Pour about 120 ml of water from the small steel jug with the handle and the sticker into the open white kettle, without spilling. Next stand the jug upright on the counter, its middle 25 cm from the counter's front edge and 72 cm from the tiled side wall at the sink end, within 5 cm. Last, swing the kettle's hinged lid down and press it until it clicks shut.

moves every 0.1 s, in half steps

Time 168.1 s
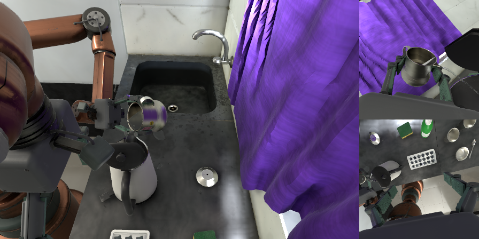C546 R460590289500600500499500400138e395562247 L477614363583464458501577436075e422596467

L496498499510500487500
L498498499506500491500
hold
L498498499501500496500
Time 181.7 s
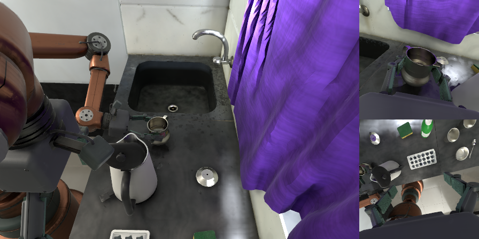C546 R460590289500600500499500400138e395562247 L482669400597524504503504400074e411626481

L500552504493496508500
L499540502
L499532502499500502534
L499522502
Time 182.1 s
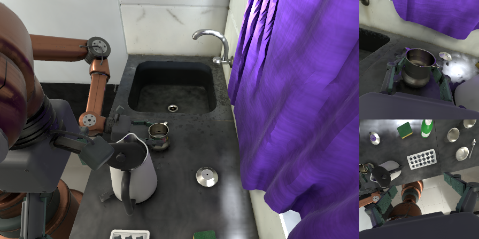C546 R460590289500600500499500400138e395562247 L483677400596527504504502400079e410631480

hold
hold
L498500499
hold
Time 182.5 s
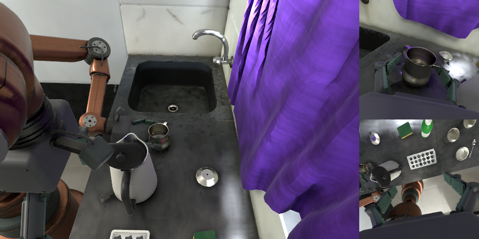C546 R460590289500600500499500400138e395562247 L482678400596527504504502400109e410632480

hold
hold
hold
hold
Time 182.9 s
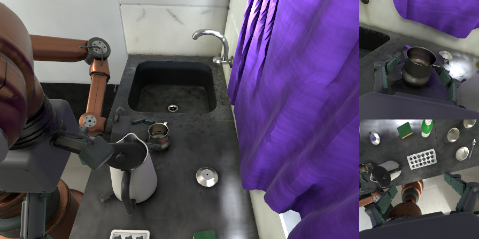C546 R460590289500600500499500400138e395562247 L482678400596527504504502400109e410632480

R494506515501494492460e485494490 L485492500
R489514532502490484460e472494478 L466482499
R484522550506484474460e461498467 L441462498
R480526561507480471460 L428442497
